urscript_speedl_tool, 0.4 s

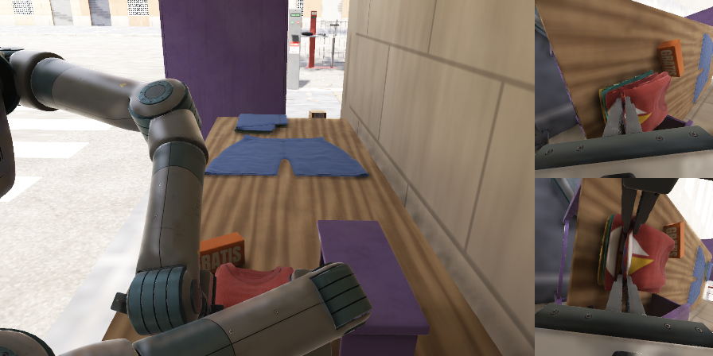R 40 516 545, -16 78 61, 0 -62 79, 7. L -81 516 543, 14 78 61, 0 -62 79, 7. Base. Camera 593, 0 38 92, 100 -1 0

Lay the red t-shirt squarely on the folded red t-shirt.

speedl(in_tool([0.001, -0.005, -0.008, 0.00, 0.00, 0.00]), a=5) # right
rq_move(233) # right
speedl(in_tool([0.000, -0.005, -0.009, 0.00, 0.00, 0.00]), a=5) # left
rq_move(224) # left
set_base([0.000, 0.000, 0.000])
